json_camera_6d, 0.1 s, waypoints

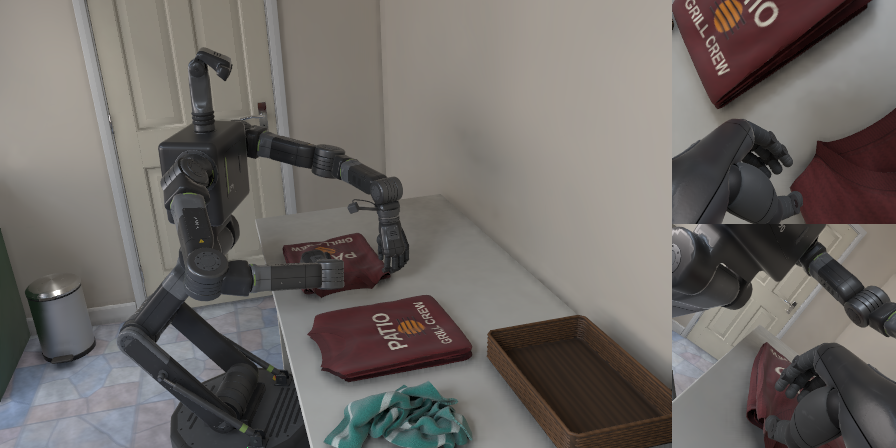R -76 152 1755, -10 57 82, -26 -81 53, 28, tips 15 25 124, 21 68 125, 4 68 125, -13 68 121, -28 71 109. L 139 112 1816, -9 63 77, -30 -76 58, 28, tips 15 -25 124, 21 -69 125, 4 -68 125, -12 -69 122, -27 -71 109. Base. Camera 1667, -7 -92 -38
{"right": {"position": [-0.076, 0.152, 1.755], "rotation": [-0.961, 0.158, -0.229, -0.259, -0.810, 0.527], "gripper": 0.028, "thumb": [0.015, 0.025, 0.124], "index": [0.021, 0.068, 0.125], "middle": [0.004, 0.068, 0.125], "ring": [-0.013, 0.068, 0.121], "little": [-0.028, 0.071, 0.109]}, "left": {"position": [0.139, 0.112, 1.816], "rotation": [-0.951, 0.177, -0.253, -0.296, -0.757, 0.583], "gripper": 0.028, "thumb": [0.015, -0.025, 0.124], "index": [0.021, -0.069, 0.125], "middle": [0.004, -0.068, 0.125], "ring": [-0.012, -0.069, 0.122], "little": [-0.027, -0.071, 0.109]}, "base": [0.000, 0.000, 0.000]}

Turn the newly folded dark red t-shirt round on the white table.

{"right": {"position": [-0.076, 0.130, 1.745], "rotation": [-0.961, 0.156, -0.229, -0.267, -0.742, 0.614], "gripper": 0.028, "thumb": [0.015, 0.024, 0.124], "index": [0.021, 0.069, 0.125], "middle": [0.005, 0.069, 0.125], "ring": [-0.013, 0.069, 0.121], "little": [-0.027, 0.071, 0.110]}, "left": {"position": [0.135, 0.090, 1.806], "rotation": [-0.936, 0.188, -0.296, -0.342, -0.675, 0.653], "gripper": 0.028, "thumb": [0.015, -0.026, 0.124], "index": [0.021, -0.070, 0.125], "middle": [0.004, -0.068, 0.125], "ring": [-0.013, -0.069, 0.122], "little": [-0.028, -0.070, 0.109]}, "base": [0.000, 0.000, 0.000]}
